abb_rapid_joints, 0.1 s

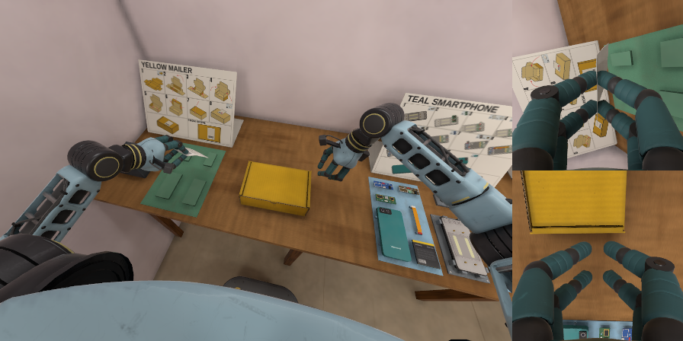R joints 57 38 -60 93 75 -89 46, 503 -133 137, 0 25 -97, 100 0 0, 11, tips 18 -14 131, 19 14 131, -19 14 131, -19 -14 131. L joints -33 45 28 136 56 -57 -3, 443 324 190, 73 -24 -64, -60 23 -77, 0, tips 19 5 130, 19 -6 130, -19 -6 130, -19 5 130. Torso joints 742. Base. Head 12 55. Camera 123 16 628, 56 12 -82, 21 -98 0
T_ROB_R: MoveAbsJ [57.4,38.3,-59.6,92.6,75.3,-88.5,45.9], vmax, fine, tool0;
T_ROB_R: g_MoveTo 11.3;
T_ROB_R: Set_thumb [18.2,-13.5,130.7];
T_ROB_R: Set_index [18.6,14.0,130.8];
T_ROB_R: Set_middle [-18.6,13.8,131.1];
T_ROB_R: Set_ring [-18.6,-14.1,130.8];
T_ROB_L: MoveAbsJ [-33.2,45.5,28.4,136.1,55.9,-56.5,-2.7], vmax, fine, tool0;
T_ROB_L: g_MoveTo 0.0;
T_ROB_L: Set_thumb [19.0,4.9,129.9];
T_ROB_L: Set_index [18.6,-5.9,130.5];
T_ROB_L: Set_middle [-18.6,-5.5,130.3];
T_ROB_L: Set_ring [-18.6,5.4,130.1];
Set_torso [741.6];
Set_base [0.0,0.0,0.0];
Set_head [12.0,55.0];

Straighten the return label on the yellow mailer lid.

T_ROB_R: MoveAbsJ [58.5,36.7,-60.9,92.2,73.4,-89.6,47.3], vmax, fine, tool0;
T_ROB_R: g_MoveTo 11.6;
T_ROB_R: Set_thumb [18.2,-12.8,130.3];
T_ROB_R: Set_index [18.6,13.7,130.9];
T_ROB_R: Set_middle [-18.6,13.5,130.7];
T_ROB_R: Set_ring [-18.6,-14.5,130.6];
T_ROB_L: MoveAbsJ [-17.3,55.2,10.5,138.3,49.5,-64.4,13.4], vmax, fine, tool0;
T_ROB_L: g_MoveTo 0.4;
T_ROB_L: Set_thumb [19.0,-7.4,123.5];
T_ROB_L: Set_index [18.6,13.8,119.6];
T_ROB_L: Set_middle [-18.6,13.9,118.4];
T_ROB_L: Set_ring [-18.6,-14.0,119.1];
Set_base [-0.1,0.0,0.0];
